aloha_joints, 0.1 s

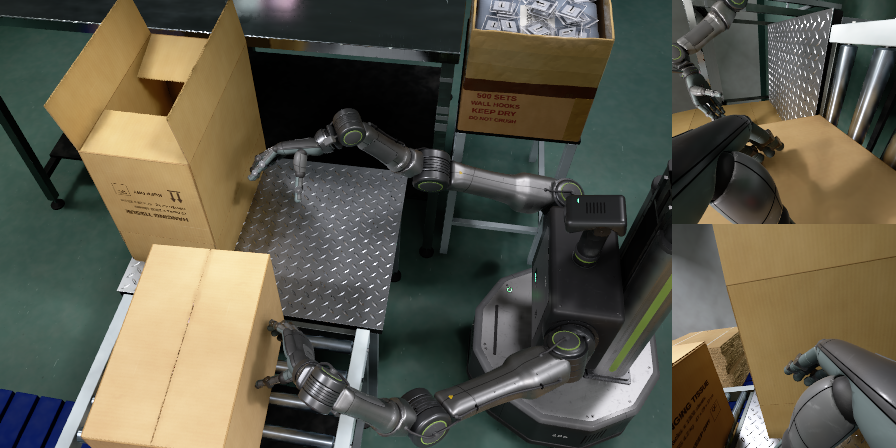R joints 108 13 36 26 -75 54, 882 37 902, 31 65 -69, 95 -27 18, 114, tips 18 -13 147, 25 124 148, 5 125 149, -15 125 145, -33 123 122. L joints 84 55 51 -101 100 78, 798 471 793, 80 -1 -60, 7 99 7, 114, tips 16 7 148, 25 -124 148, 5 -125 149, -15 -125 145, -33 -123 122. Torso joints 97. Camera 463 1088 2172, 15 -59 -79, -98 -19 -4
[1.463, 0.957, 0.890, -1.771, 1.739, 1.368, 1.00, 0.016, 0.007, 0.148, 0.025, -0.124, 0.148, 0.005, -0.125, 0.149, -0.015, -0.125, 0.145, -0.033, -0.123, 0.122, 1.893, 0.232, 0.628, 0.459, -1.317, 0.935, 1.00, 0.018, -0.013, 0.147, 0.025, 0.124, 0.148, 0.005, 0.125, 0.149, -0.015, 0.125, 0.145, -0.033, 0.123, 0.122, 0.097]

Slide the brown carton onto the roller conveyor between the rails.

[1.472, 0.956, 0.872, -1.765, 1.749, 1.339, 0.98, 0.002, 0.006, 0.146, 0.025, -0.124, 0.148, 0.005, -0.124, 0.149, -0.015, -0.124, 0.145, -0.033, -0.123, 0.122, 1.892, 0.231, 0.628, 0.459, -1.317, 0.935, 1.00, 0.018, -0.013, 0.147, 0.025, 0.124, 0.148, 0.005, 0.125, 0.149, -0.015, 0.125, 0.145, -0.033, 0.123, 0.122, 0.097]
